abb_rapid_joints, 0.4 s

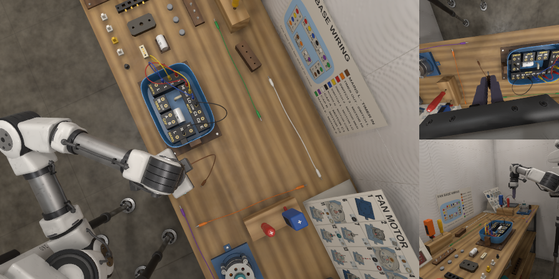R joints -61 104 62 129 -118 -99 -51, 564 -52 1124, 4 -4 -100, 40 92 -2, 8. Torso joints 672. Base. Camera 621 -109 1943, 8 5 -100, 58 -82 0
MoveAbsJ [-60.9,104.3,61.6,129.2,-117.8,-98.8,-51.3], vmax, fine, tool0;
g_MoveTo 8.2;
Set_torso [671.6];
Set_base [0.0,0.0,0.0];

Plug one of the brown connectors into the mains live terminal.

MoveAbsJ [-70.0,91.9,62.4,132.4,-104.9,-95.7,-26.6], vmax, fine, tool0;
g_MoveTo 0.1;
Set_torso [672.7];
Set_base [0.1,0.2,0.0];
